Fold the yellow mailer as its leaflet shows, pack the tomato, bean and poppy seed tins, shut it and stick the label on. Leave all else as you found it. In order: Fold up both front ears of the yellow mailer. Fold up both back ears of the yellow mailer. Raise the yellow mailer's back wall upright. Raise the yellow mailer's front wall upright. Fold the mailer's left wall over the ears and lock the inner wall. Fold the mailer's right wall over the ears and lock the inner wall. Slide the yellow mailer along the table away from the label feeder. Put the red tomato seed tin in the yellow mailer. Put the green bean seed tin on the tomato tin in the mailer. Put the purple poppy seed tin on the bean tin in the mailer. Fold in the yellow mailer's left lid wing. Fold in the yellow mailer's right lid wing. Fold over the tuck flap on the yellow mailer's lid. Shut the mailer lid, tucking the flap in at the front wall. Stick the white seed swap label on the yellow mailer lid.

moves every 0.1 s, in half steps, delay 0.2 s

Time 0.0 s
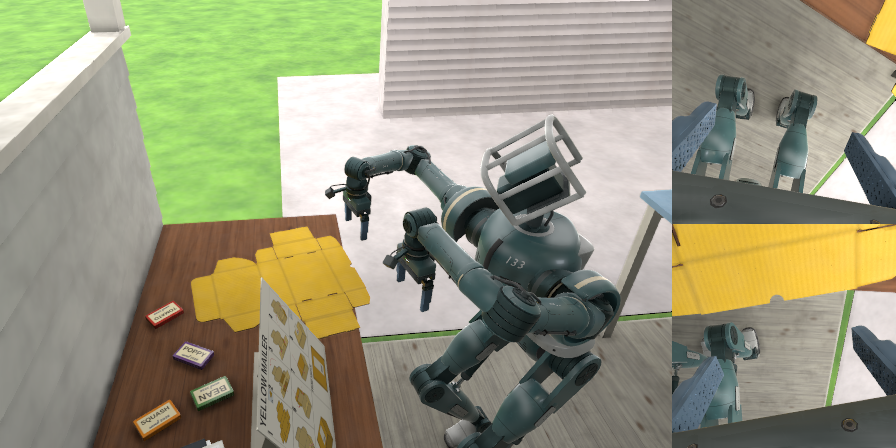C534 R516730585500600500462500593110e568693636 L550714489500600500461500592110e585668424

hold
R500496500 L500496500
R500486500e500488500 L500486500e500486500
R500474500e500472500 L500474500e500472500
R500462500e500460500 L500462500e500460500
R500454500e497456499 L500454500e500456500
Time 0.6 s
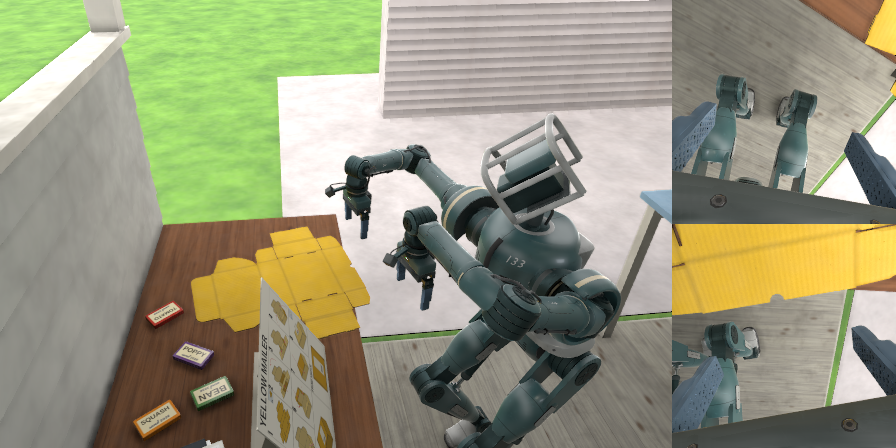C534 R516727585500600500462500593110e568691636 L550711489500600500461500592110e585665424

R500442500e497452499 L500442500e501450502
R500448500e497454499 L500448500e501452502
R500456500e500456500 L500456500e500456500
R500456500e500456500 L500456500e500456500
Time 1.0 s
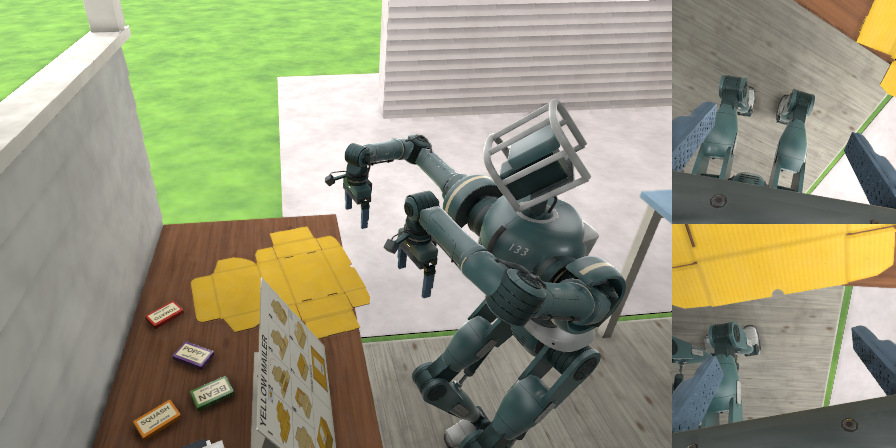C534 R516717585500600500462500593110e568681636 L550700489500600500461500592110e585655424

R500454500e500456500 L500456500e500456500
R500456500e500456500 L500456500e500456500
R499458498e500456500 L500458500e500458500
R499460498e500458500 L500460500e500458500
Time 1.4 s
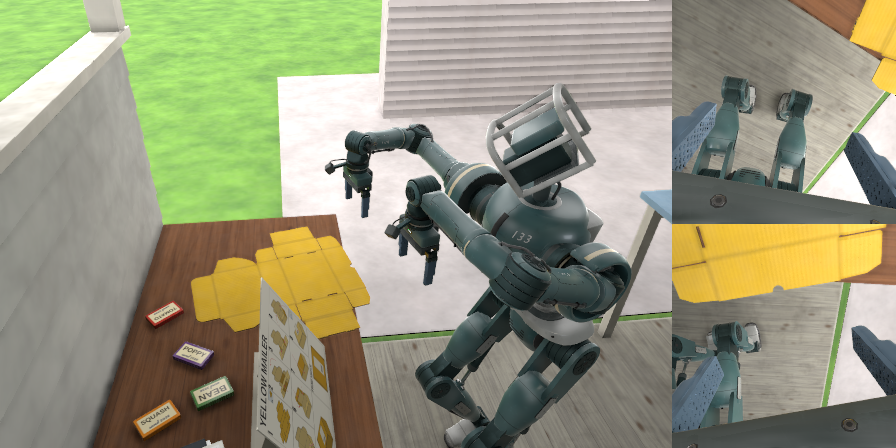C534 R516707585500600500462500593110e568672636 L550691489500600500461500592110e585646424

R500458500e500460500 L500460500e500458500
R500458500e500458500 L500458500e500458500
R500460500e500458500 L500458500e500460500
R500462500e500462500 L500462500e500462500
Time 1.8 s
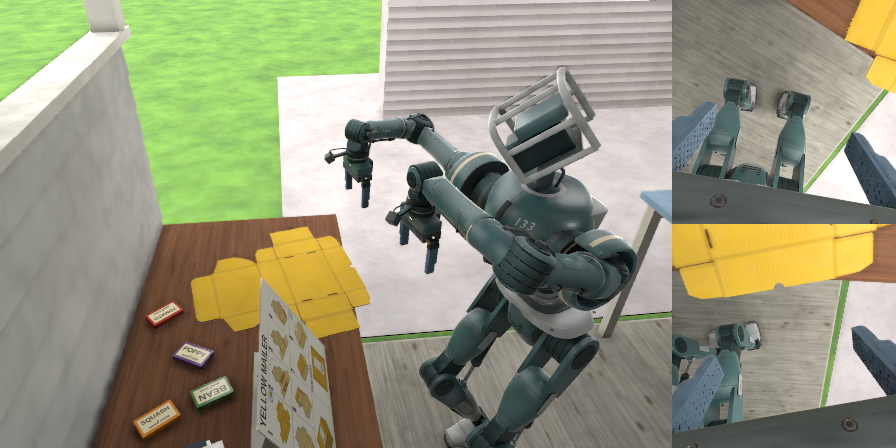C534 R516698585500600500462500593110e568663636 L550682489500600500461500592110e585637424

R500466500e500464500 L500466500e499462498
R500474500e503464501 L500474500e497466497
Re503478501 Le499480498
hold
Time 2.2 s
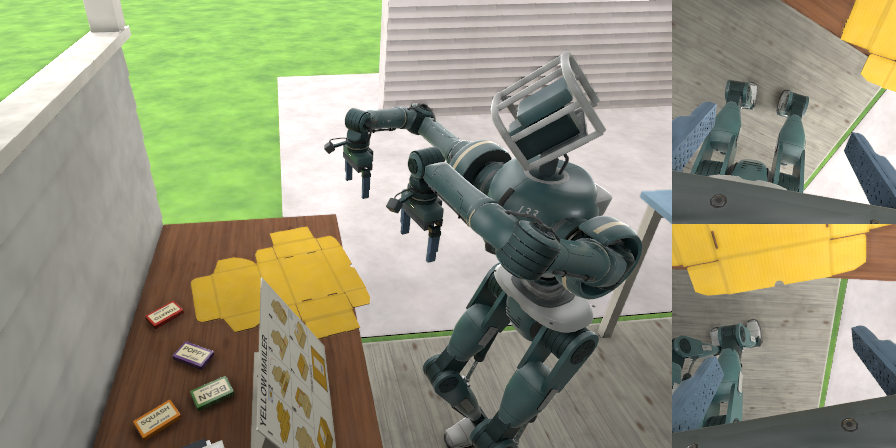C534 R516691585500600500462500593110e568655636 L550675489500600500461500592110e585629424

hold
hold
hold
hold
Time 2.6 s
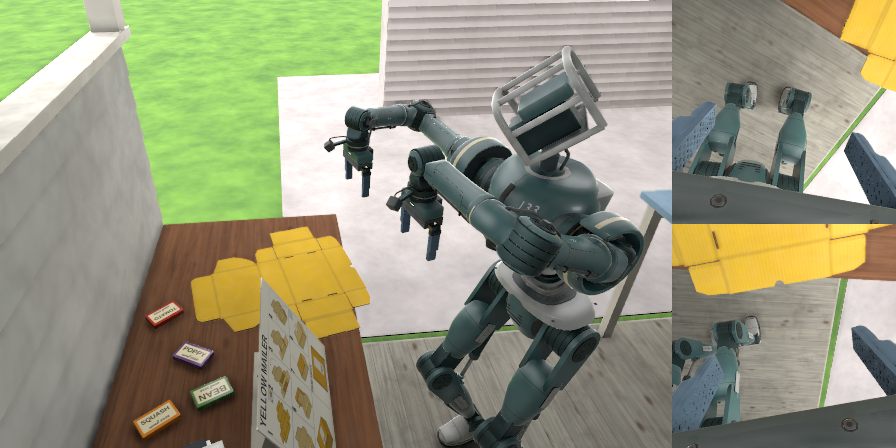C534 R516691585500600500462500593110e568654636 L550675489500600500461500592110e585628424

B500499500
B501496500
B501493499
B501490499
B502487498
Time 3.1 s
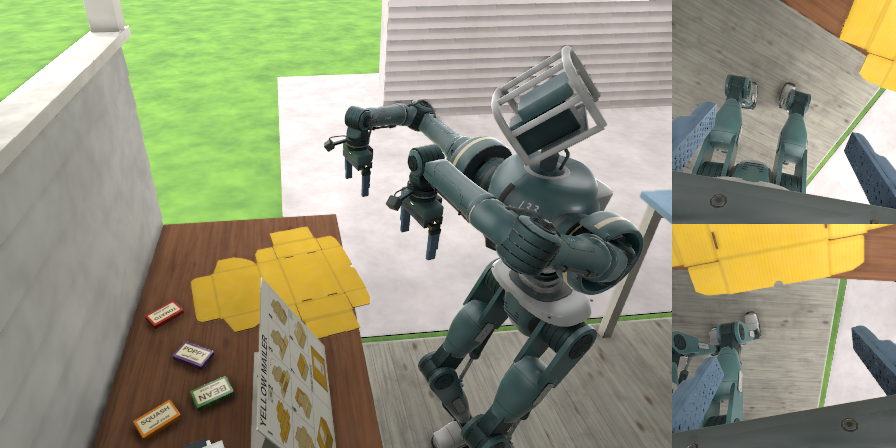C534 R516691586500600500462500593110e568654637 L549675490500600500461500592110e584628425

B503484498
B503481498
B503478498
B503475498
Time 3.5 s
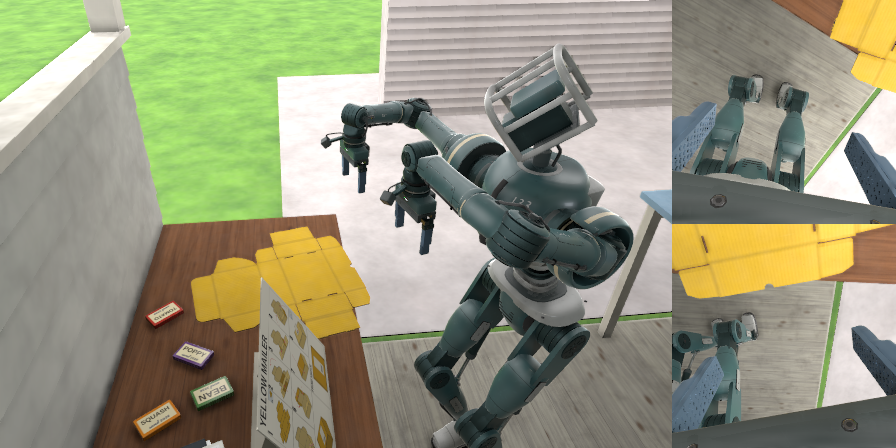C534 R512691592500600500463500593110e565654643 L545675497500600500462500592110e580628431

B504473497
B504470497
B505468496
B505466496
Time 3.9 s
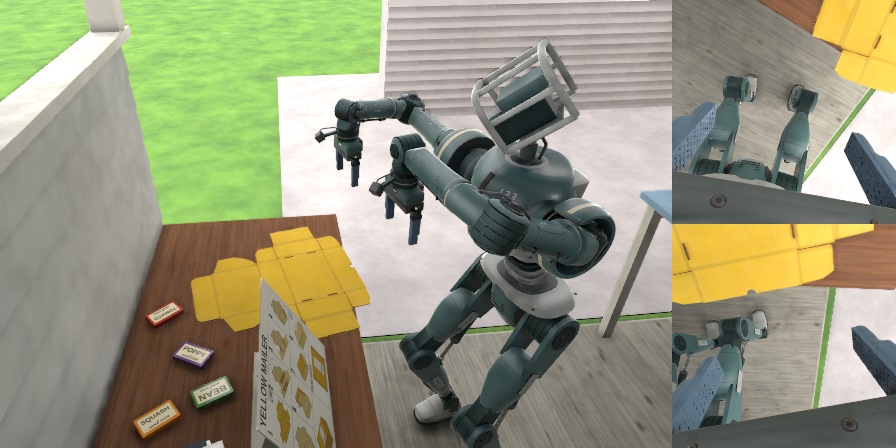C534 R507691603500600500464500593110e560654654 L539675507500600500462500593110e574628441

B505465496
B505464497
B506462496
B506461496
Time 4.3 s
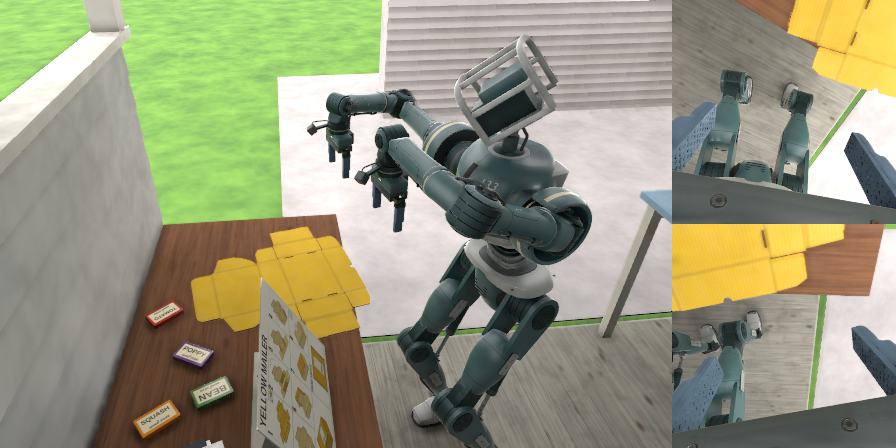C534 R501691617500600500465500594110e554654667 L532675521500600500463500593110e565628454

B506459496
B506459496
B506459495
B506459495
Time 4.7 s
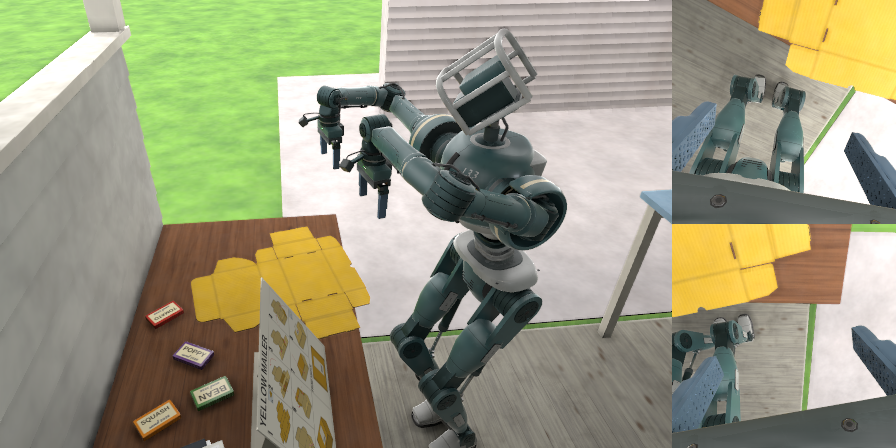C534 R493691633500600500466500594110e547654683 L523675537500600500465500594110e556628470

B506460496
B506460496
B505460496
B505461496
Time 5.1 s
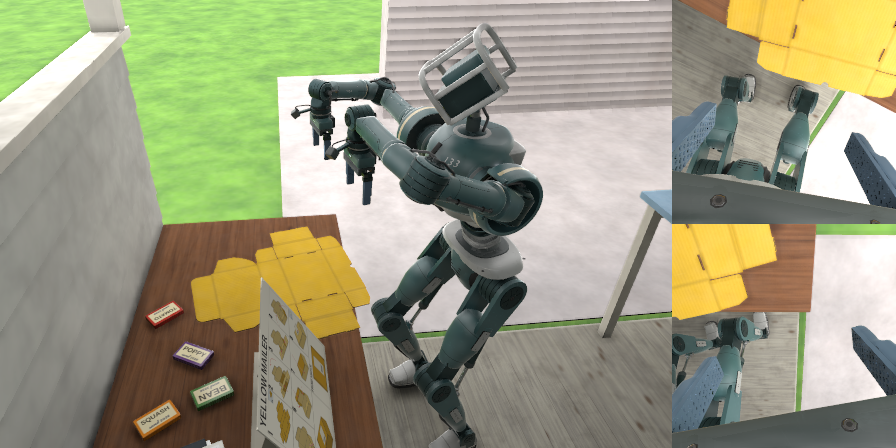C534 R486691650500600500467500594110e540654699 L514675553500600500466500594110e546628486

B505463496
B506464496
B505466496
B505467496
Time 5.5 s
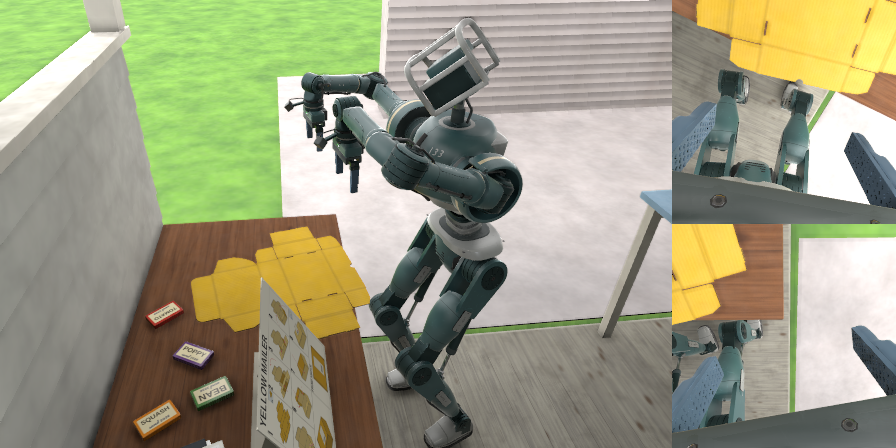C534 R479691666500600500468500595110e534654714 L507675568500600500467500594110e538628500

B504469497
B504472497
B504474497
B504477497
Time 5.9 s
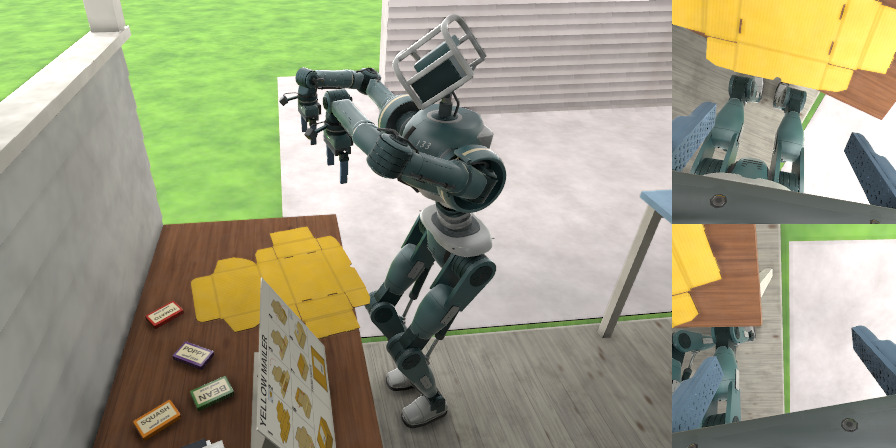C534 R474691679500600500469500595110e530654726 L500675581500600500468500595110e531628513

B503479498
B502482499
B502485499
B502489499
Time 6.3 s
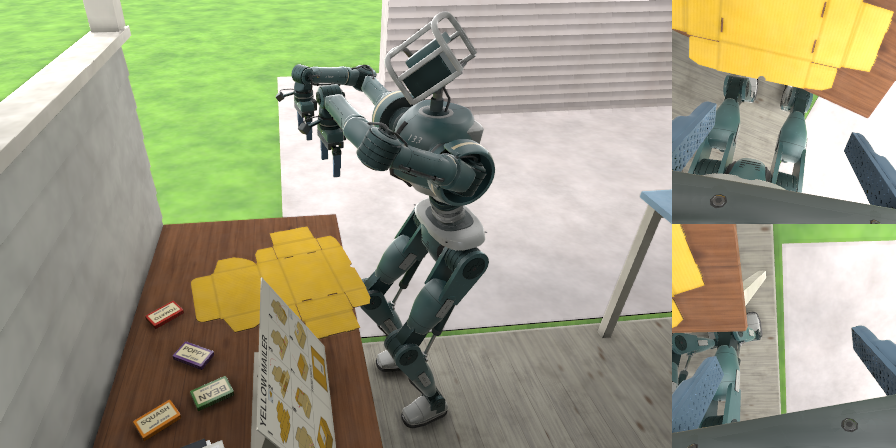C534 R470691687500600500470500595110e526654734 L496675590500600500468500595110e526628521

B502492499
B501495499
hold
hold
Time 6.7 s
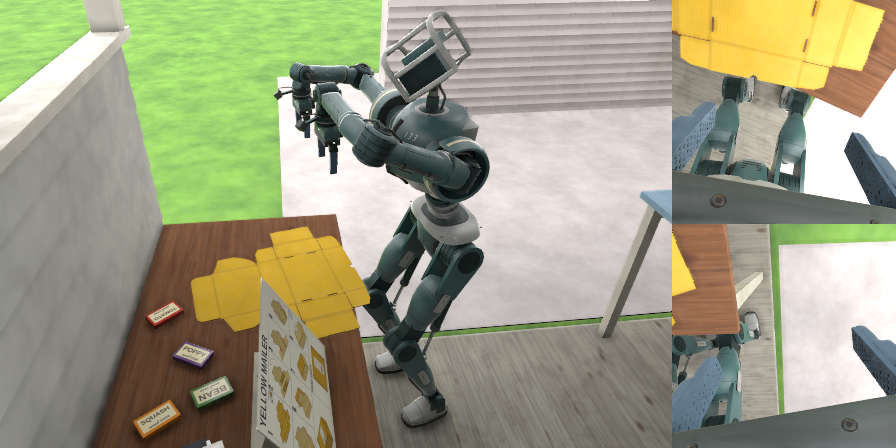C534 R468691691500600500470500595110e525654738 L494675593500600500469500595110e524628525

hold
hold
hold
hold
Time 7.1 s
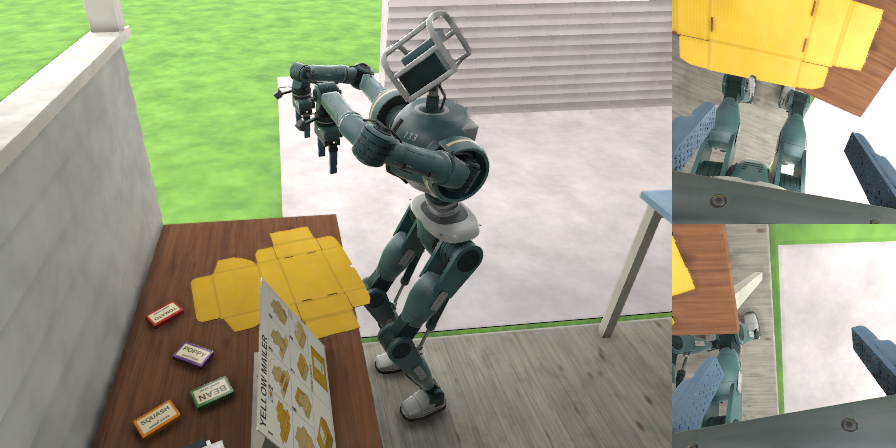C534 R469691691500600500470500595110e525654738 L494675593500600500469500595110e524628525

L501500502502498499500
L504502505506496498500
L509506511510490493500
L514508518516484491500e504504489
L517508525522478486500e507502486
L522508532528472484500e507508480
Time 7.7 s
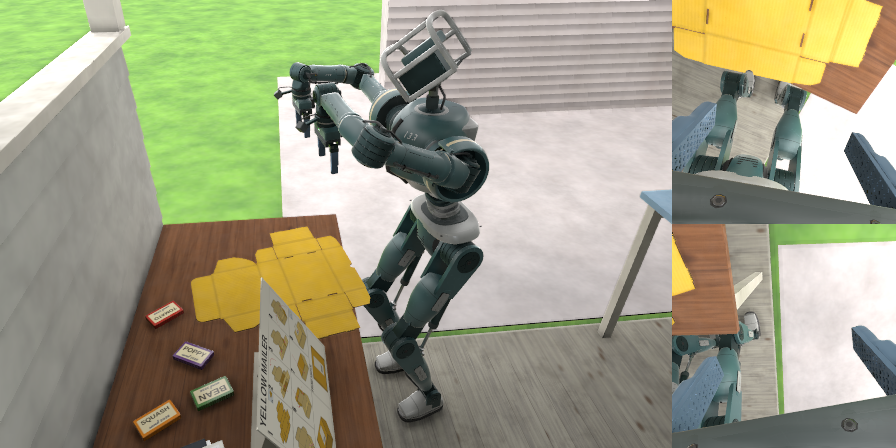C534 R469691691500600500470500595110e525654738 L495675595503600505464496593110e524629523

L526506539532466478500e505514476
L527500543536460472500e508516473
L527492547540452466500e510516472
L524484551541446458500e513518468
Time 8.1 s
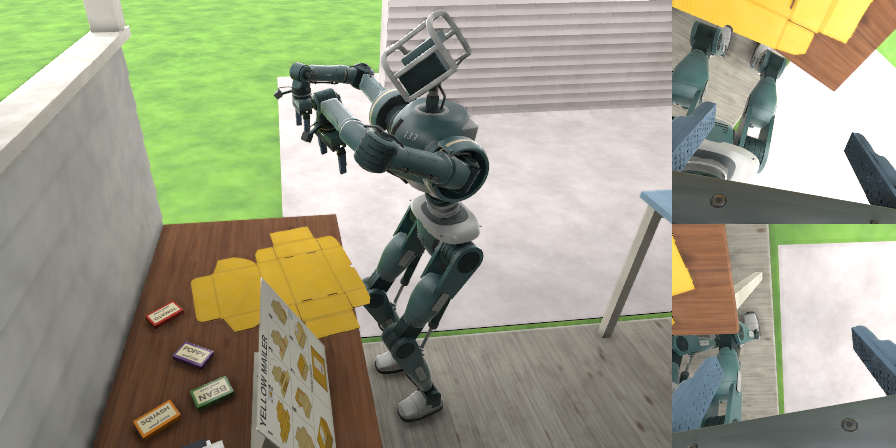C534 R469691691500600500470500595110e525654738 L500677602513595528443484581110e526632519

L520474550544440451500e514522466
L510464548545434442500e515526463
L497454543545428433500e518526462
L482448534546424424500e520528461
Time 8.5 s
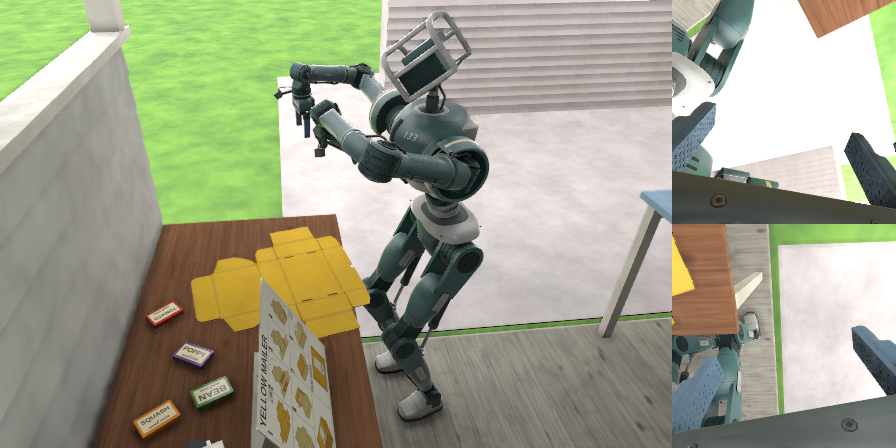C534 R469691691500600500470500595110e525654738 L505673613522576562412488546110e529636512

L464444522546420415500e524528459
L444446507547418406500e527528458
L427456488547418401500e528532459
L413470466548418394500e531532461
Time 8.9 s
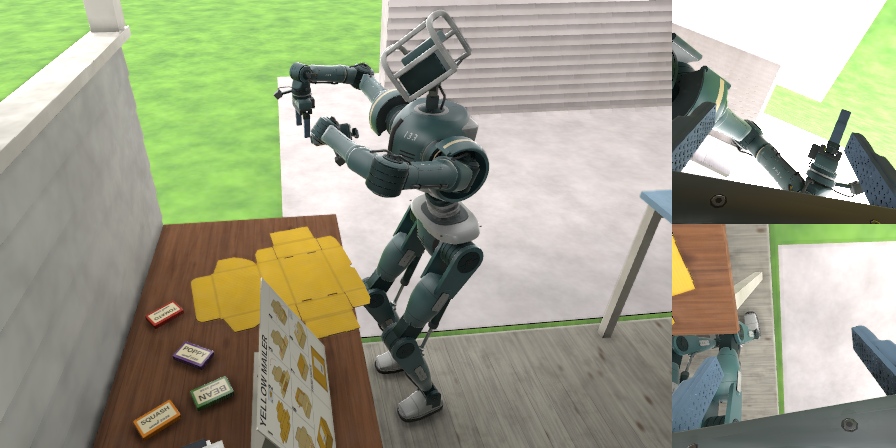C534 R469691691500600500470500595110e525654738 L500662619511539591407537495110e533641504

L404490443551416391500
L400516424552416388500
L402546405551416386500
L415574389551416386500
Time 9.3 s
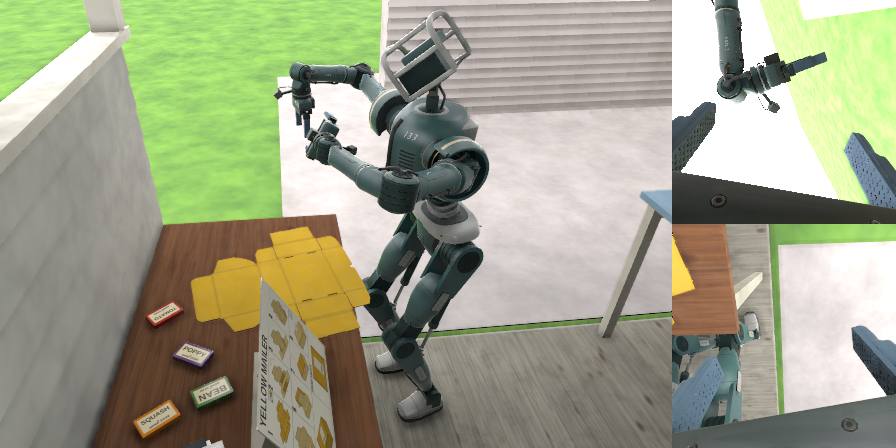C534 R469691691500600500470500595110e525654738 L481657610470510595471594481110e541648495

L437598379550416389500
L462622372549414392500e542528471
L490634371545414398500e540526476
L520642376540414402500e539522479
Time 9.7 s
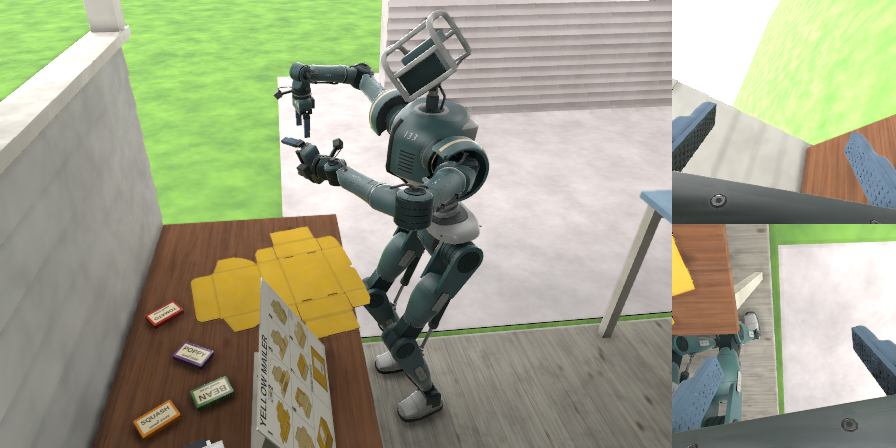C534 R469691691500600500470500595110e525654738 L465674586430521568550583526110e549654489

L550642385536416406500e542518477
L576638393530418413500e539518483
L599628405523420418500e539514483
L611612419517426423500
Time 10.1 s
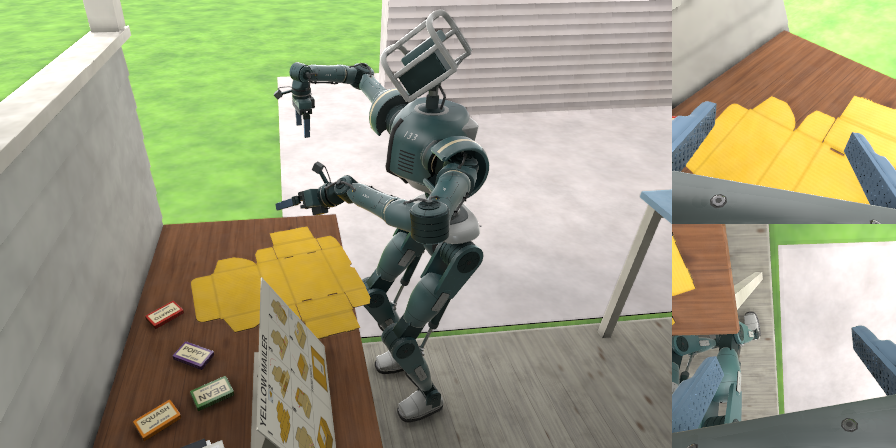C534 R469691691500600500470500595110e525654738 L471704561427559534556524579110e558659484

L619594433511434430500
L621578443505440437500
L620560455501446443500
L609544464498454451500
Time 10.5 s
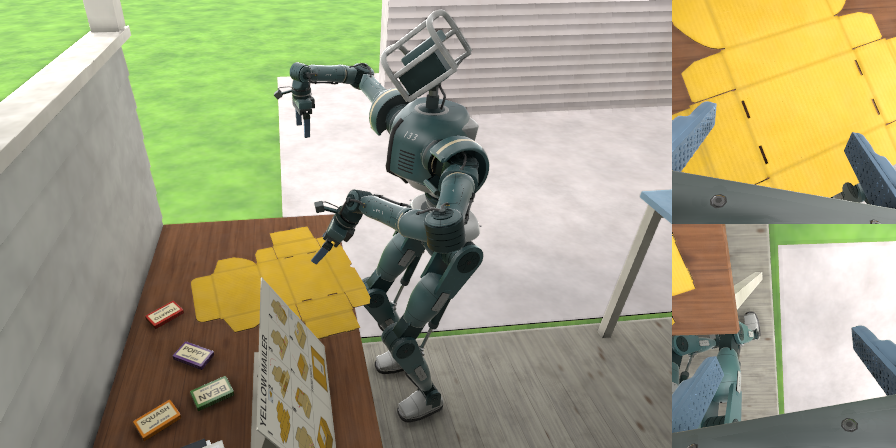C534 R469691691500600500470500595110e525654738 L495726545456589512513493599110e566662481

L597530471497462458500
L580520479498468464500
L565514485496476471500
L546508491496484480500
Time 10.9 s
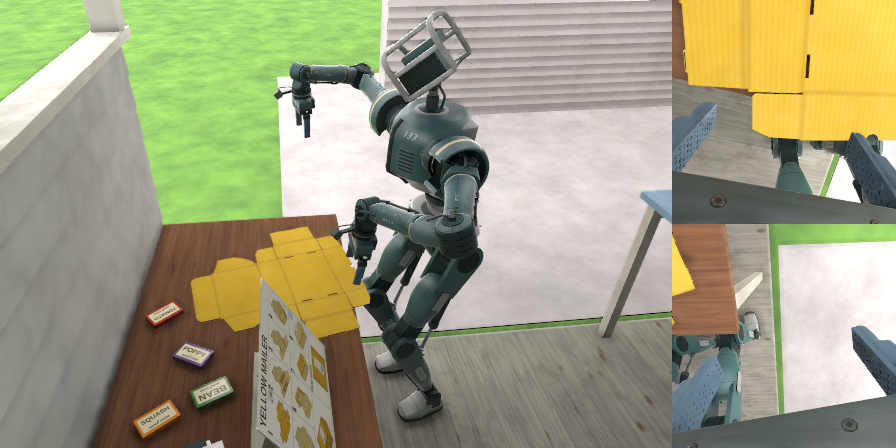C534 R469691691500600500470500595110e525654738 L517735538487599503478494597110e571663480

L528504494497490488500
L513502499
hold
L500500500500500500500
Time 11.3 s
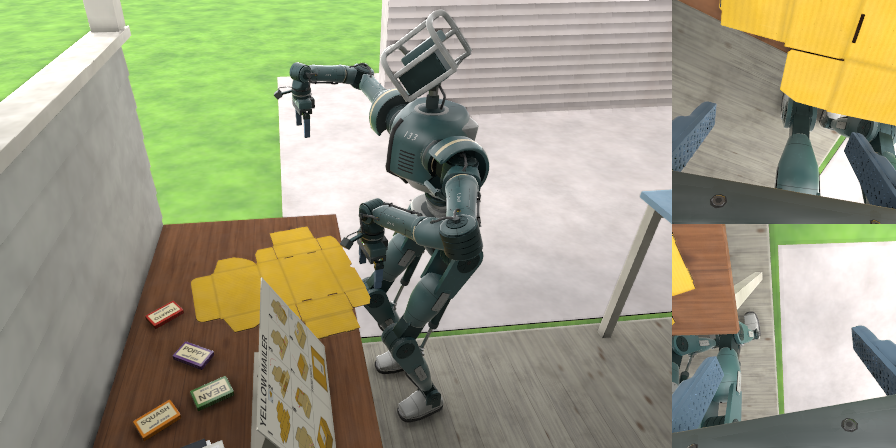C534 R469691691500600500470500595110e525654738 L526737536499600500467500594110e572664480

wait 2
R499500498
R499502494497502499500
R503506486493506499500
R503510477488510498500e503502501
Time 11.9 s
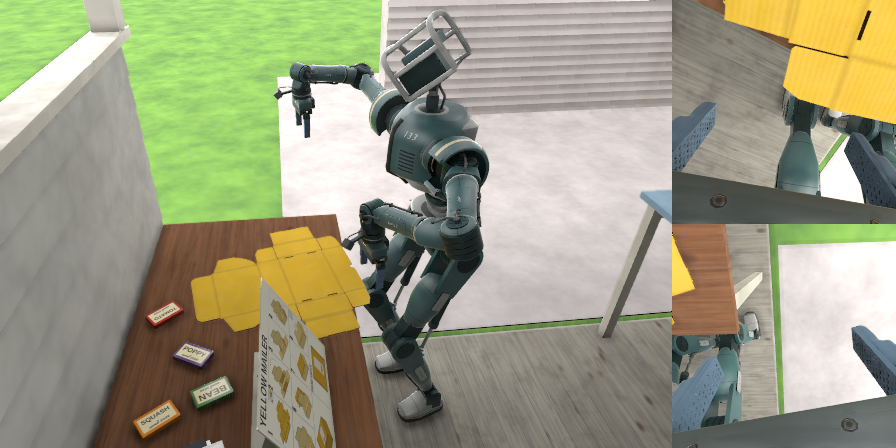C534 R469691691500600500470500595110e524654738 L526737536500600500466500594110e572664480

R505514465483514496500e500502500
R506516454478518494500
R507514445473522492500
R510514437469526489500 L500500500
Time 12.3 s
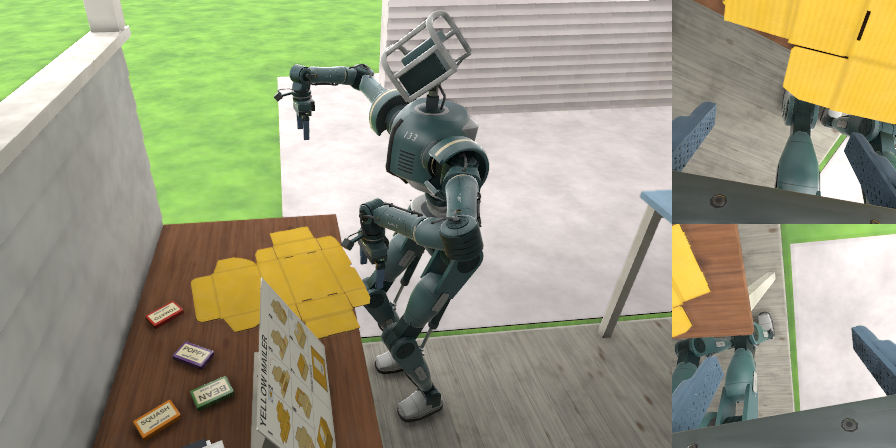C534 R469693685502600490478510597110e525655738 L526737536500600500466500594110e572664480

R512512427467530484500
R513508418463534479500
R514504411459540472500
R517496408457544466500
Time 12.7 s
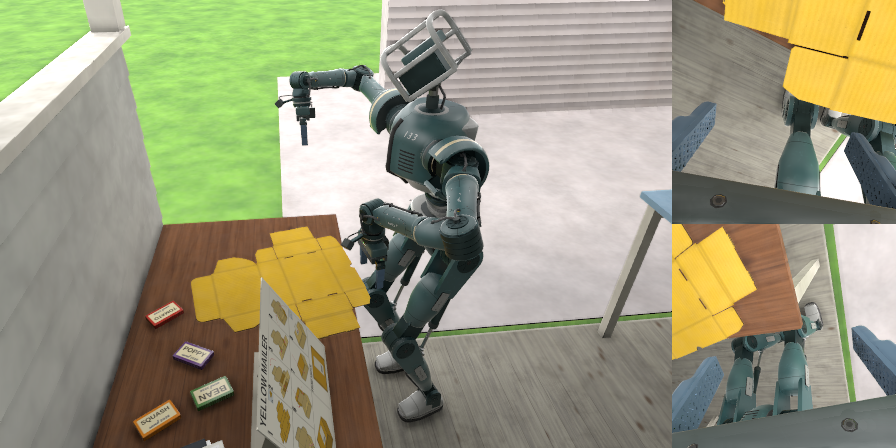C534 R472696671506594467500533594110e523658738 L526737536500600500466500594110e572664480

R519488403456548458500
R518478401456550449500
R516470400454552439500e485532496
R510462402455554430500e485524496
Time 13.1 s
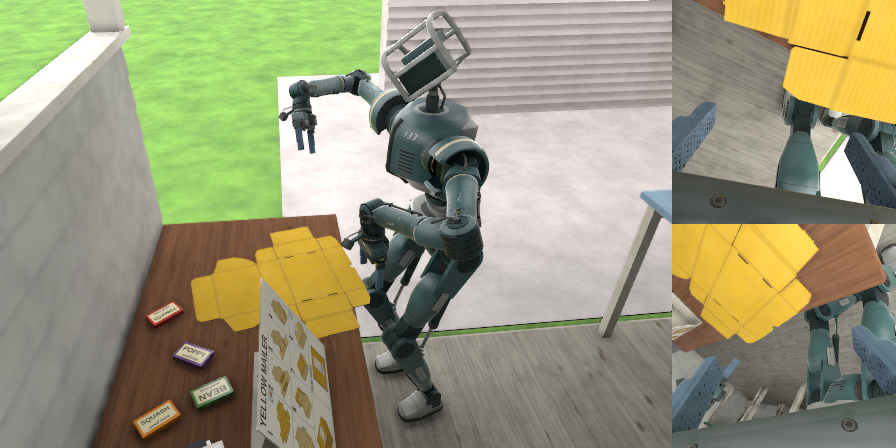C534 R475695651513577437540554574110e521663737 L526737536500600500466500594110e572664480

R504454409457554421500e485518496
R497452416459554411500e483518492
R489452424462552401500e483520492
R479454431464550391500e481518491
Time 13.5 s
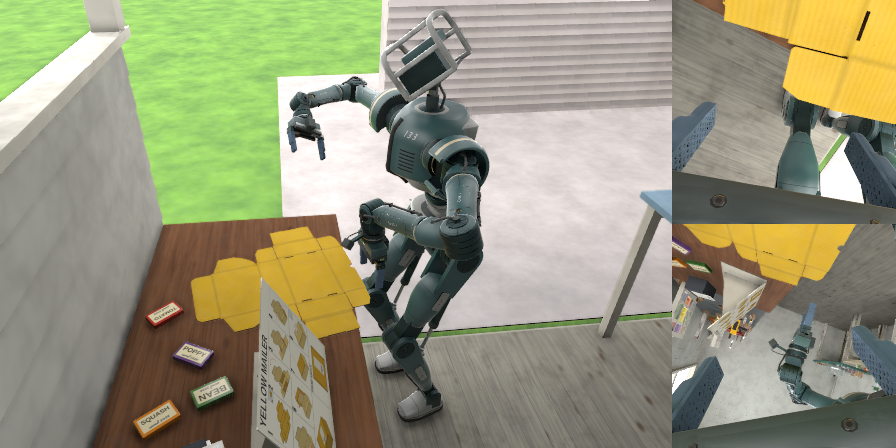C534 R477687632515544412587536533110e518668736 L526737536500600500466500594110e572664480

R471462438466546386500e477518486
R462476447469544378500e480520489
R456492454471542373500e479520487
R447508462474542370500e476514484
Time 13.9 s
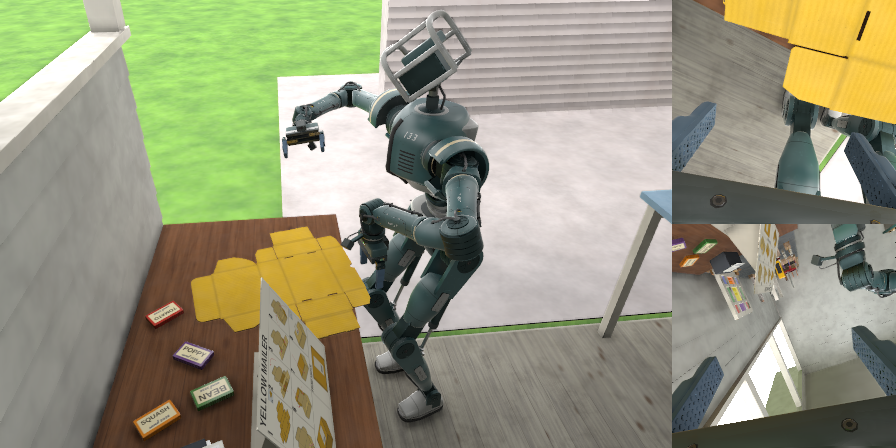C534 R472679617503511401593463498110e514672733 L526737536500600500466500594110e572664480

R440530467476544364500e472512481
R443552470478546363500
R459562470482542366500
R477568471485536374500
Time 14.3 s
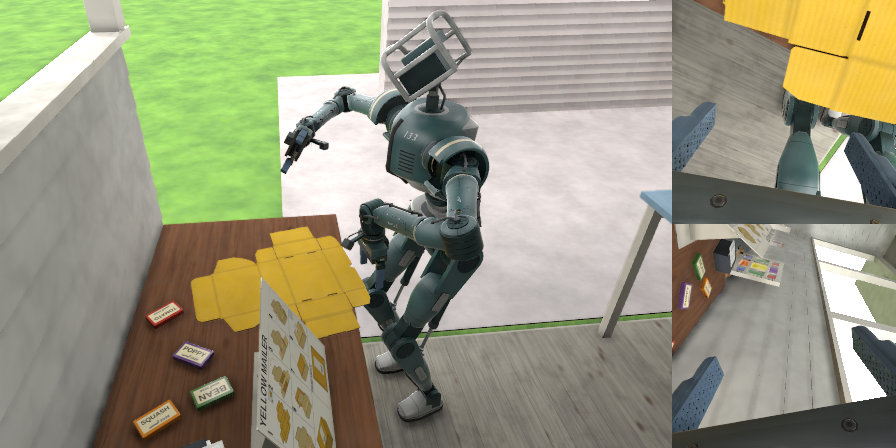C534 R461682609475502403520402493110e508676729 L526737536500600500466500594110e572664480

R492576471488536377500e461502471
R507588475492538381500e462504468
R521594484499540387500e464500468
R534600494507542395500e464492468
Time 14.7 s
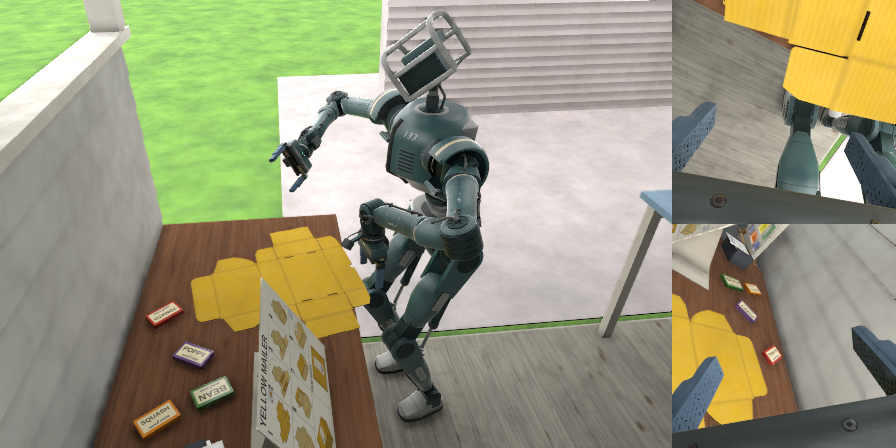C534 R457697603459523412435425510110e500677723 L526737536500600500466500594110e572664480

R547600504514542400500e466490467
R556594513519544409500e467486469
R562588523525544417500e469486468
R562572528528544429500e469482468
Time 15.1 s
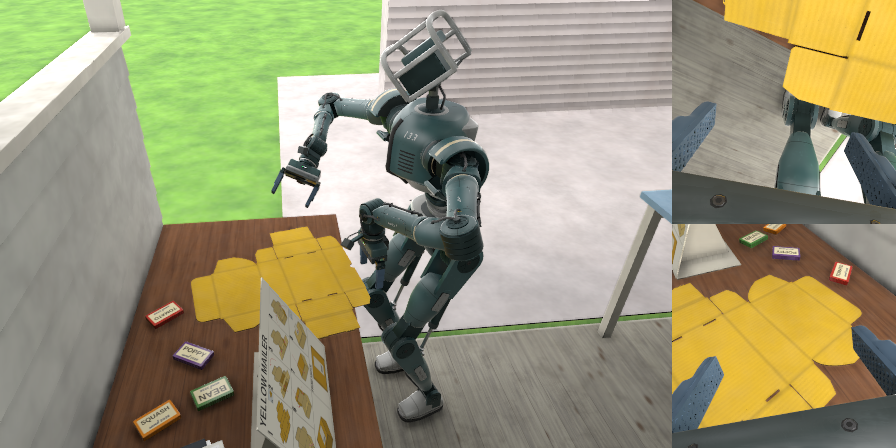C534 R465718602465557426407487535110e493675716 L526737536500600500467500594110e572664480

R560554528530542439500e468480461
R557542530534540448500e467478458
R553532536536538456500e471476463
R548526540535534465500e475476463
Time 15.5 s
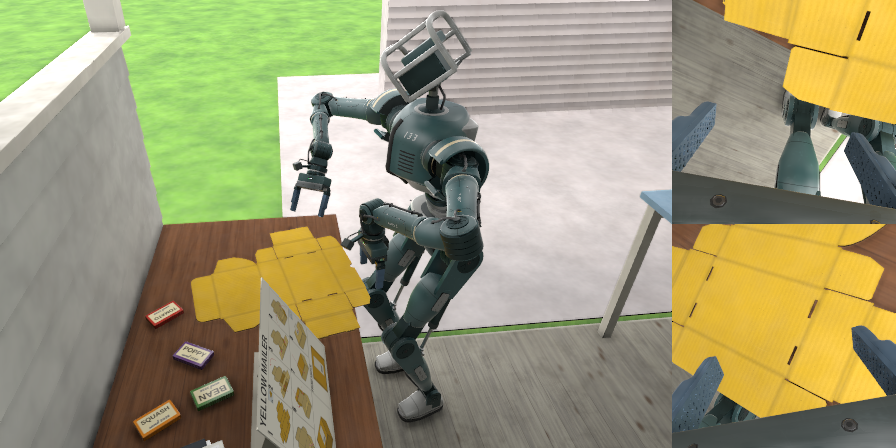C534 R478732608480584450425520564110e486671709 L526737536500600500466500594110e572664480

R542518543536532472500e478474468
R536512543534528479500e481476471
R531506541530526485500e485478476
R527502536526522489500e489482479
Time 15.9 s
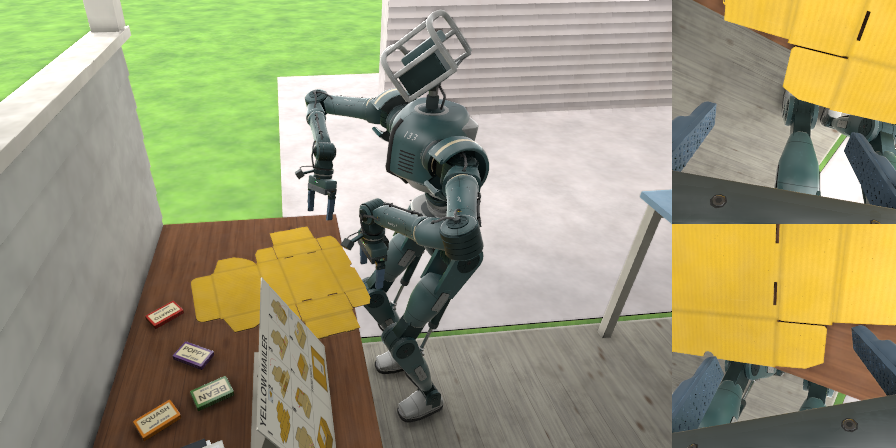C534 R488737616493597477449517584110e482666702 L526737536500600500466500594110e572664480

R520500531522518490500e489484481
R515500524518512492500e495486483
R510500518514508496500
R505500511508506499500
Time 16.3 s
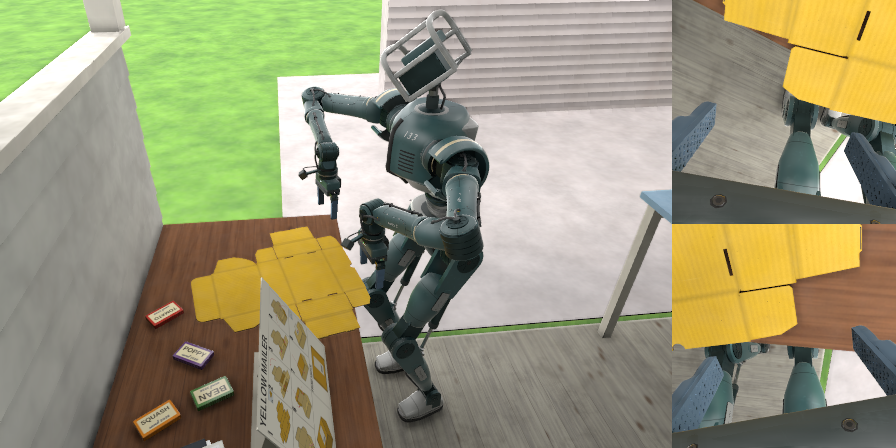C534 R493737624499600495464504593110e480663698 L526737536500600500466500594110e572664480

R502498506
hold
hold
hold
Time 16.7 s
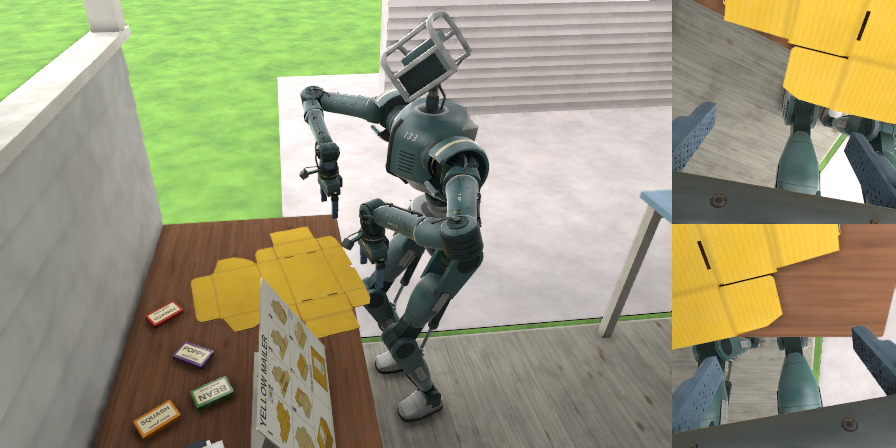C534 R494737626500600500467500594110e480662697 L526737536500600500467500594110e572664480

R499500498500500500460 L500500500500500500460
R500500500500500500460 L500500500500500500460
R500500500500500500460 L498500501500500500460
R500500500500500500460 L498500501500500500460
R500500500500500500460 L500500500500500500460
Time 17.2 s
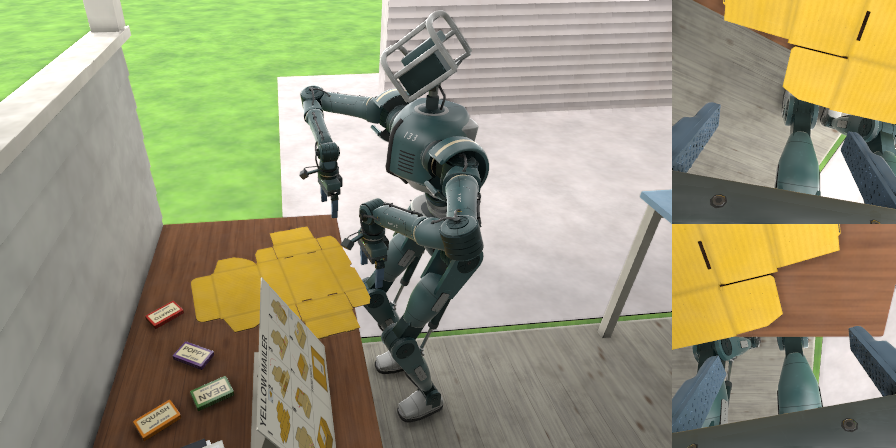C534 R494737626500600500467500594096e480662697 L526737536500600500466500594095e572664480

R500500500500500500460 L500500500500500500460
R500500500500500500460 L500500500500500500460
R500500500500500500460 L500500500500500500460
R500500500500500500460 L500500500500500500460
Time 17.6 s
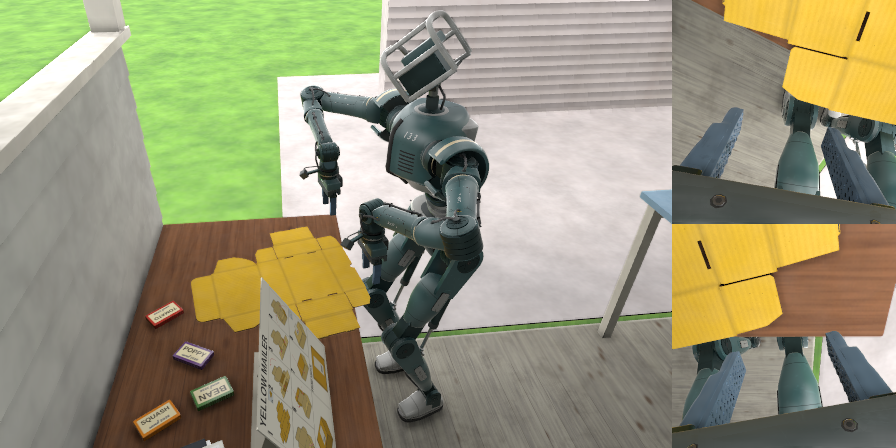C534 R494737626500600500467500594060e480662697 L526737536500600500466500594059e572664480

R500500500500500500460 L500500500500500500460
R500500500500500500462 L500500500500500500464
hold
hold
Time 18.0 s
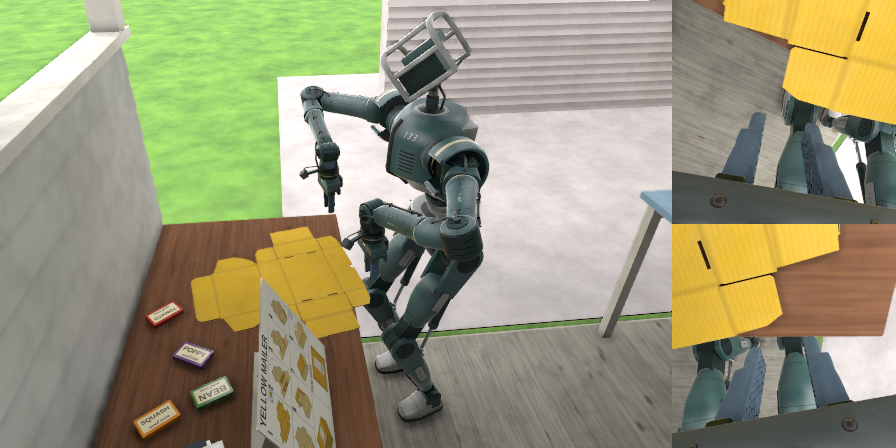C534 R494737626500600500467500594024e480662697 L526737536500600500466500594023e572664480

hold
hold
hold
hold
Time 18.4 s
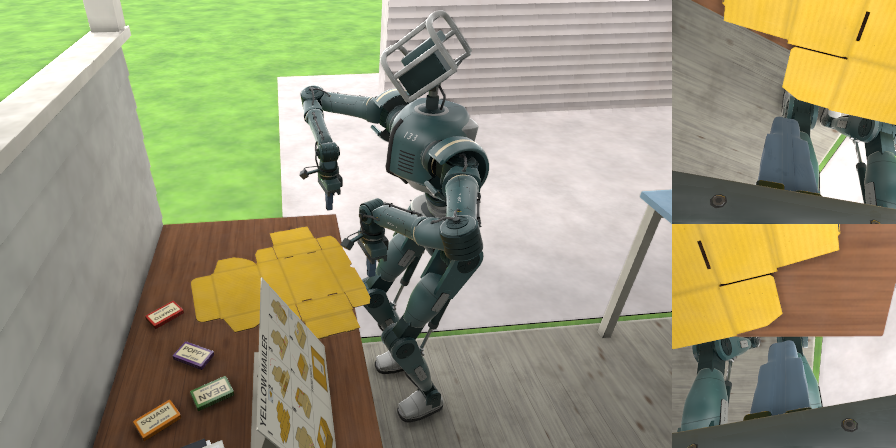C534 R494737626500600500467500594000e480662697 L526737536500600500466500594000e572664480

hold
R490530502 L494528492499500498500
R482558503503500501500 L487556484
R480572504 L483570481497500499500
R479572502503500501500 L485568480497500499500
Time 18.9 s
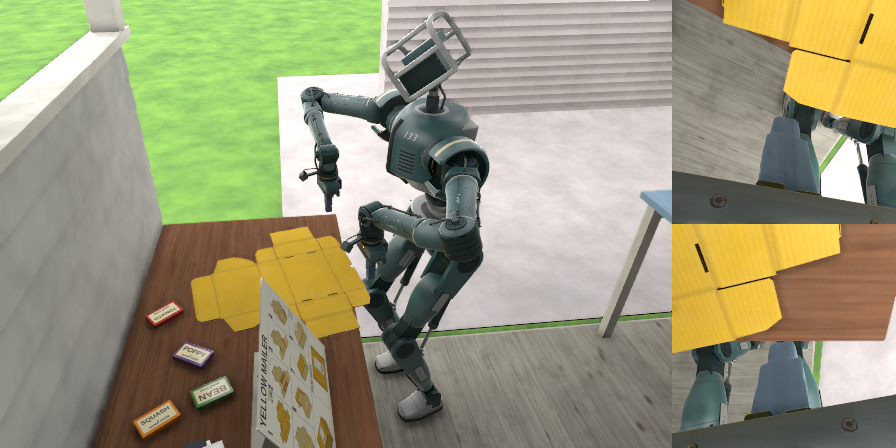C534 R492743626500600501467499594000e479665697 L524743535500600500466501594000e571666480

R480572504e496530485 L486566482497500499500e477516508
R479568502503500501500 L486566482
R486558502 L487558486498500501500
R492546501 L492550491498500501500
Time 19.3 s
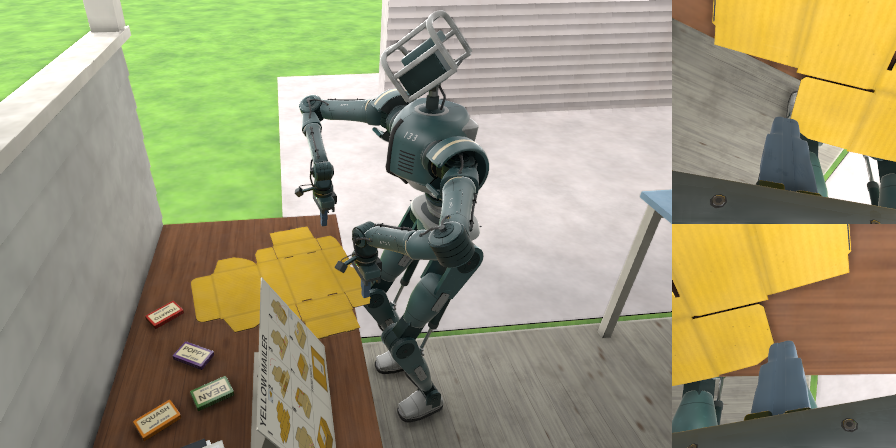C534 R488758627499600503467497594000e479672694 L521757531501600498466503594000e566670482

R497532499 L496536495
R499524498 L497526499
R499514498 L499514503
hold
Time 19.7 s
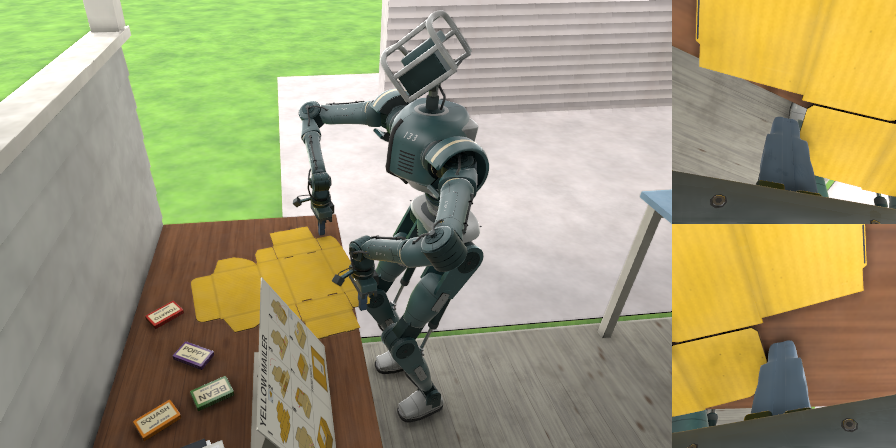C534 R487766627499600503467497594000e479676692 L520765529501600497466503594000e564674483

R500504500 L500500500
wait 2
R500504500500502500500
R501504497 L497500503
R501504493 L496502506
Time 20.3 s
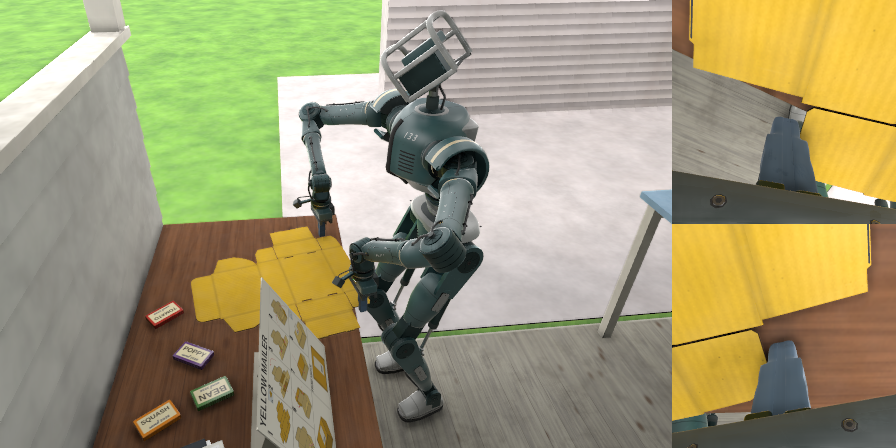C534 R487766627499600503467497594000e479677692 L520766529501600497466503594000e563674483

R503504486 L494502511
R503504481 L494502511
R504504483 L495502509
hold
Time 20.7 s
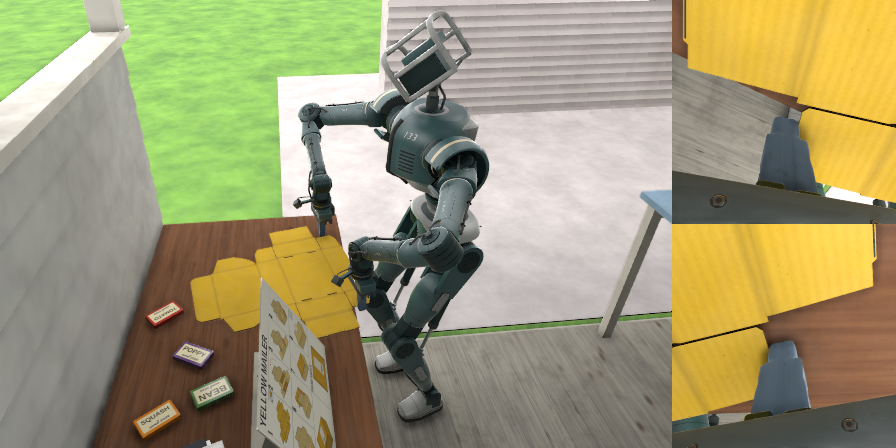C534 R487766626499600504468495595000e478677690 L519766531501600496466504594000e561675484

hold
R501494487493498499500 L497492508505500502500
R497482488490496498500 L495480509508500503500
R499472487490498498500 L495472513
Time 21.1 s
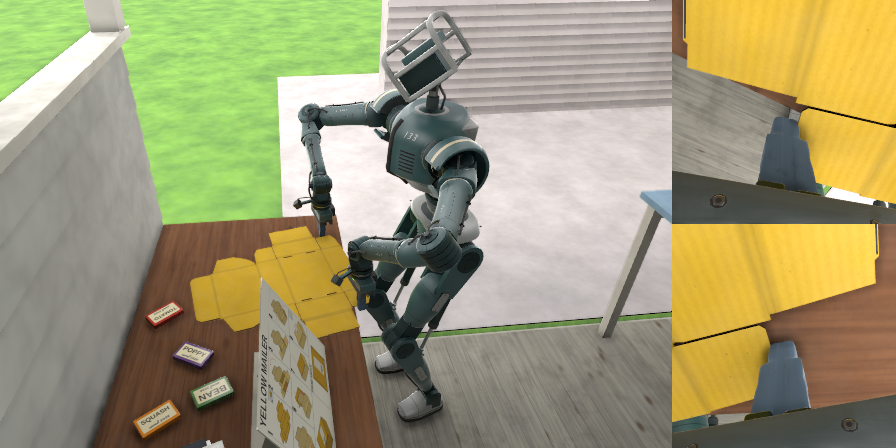C534 R487766626499600504468495594000e478677690 L519766531501600496466504594000e562675483

R503470488 L496472515505500502500
R505472487e497482499 L496474515
R504472485 L494474516
R505472482 L495474518
